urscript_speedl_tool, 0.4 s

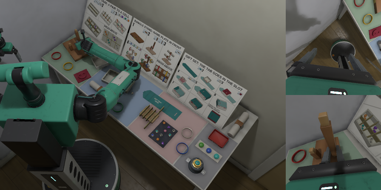R -468 1380 1335, -50 50 71, 82 1 57, 19. L -778 1159 980, 0 100 0, 100 0 -2, 110. Base. Camera 1456, -1 85 53, 100 1 0

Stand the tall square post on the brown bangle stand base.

speedl(in_tool([-0.023, -0.001, 0.014, -0.02, -0.01, -0.01]), a=5) # right
rq_move(255) # right
speedl(in_tool([0.000, 0.000, 0.000, 0.00, 0.00, 0.00]), a=5) # left
rq_move(0) # left
set_base([0.000, 0.000, 0.000])
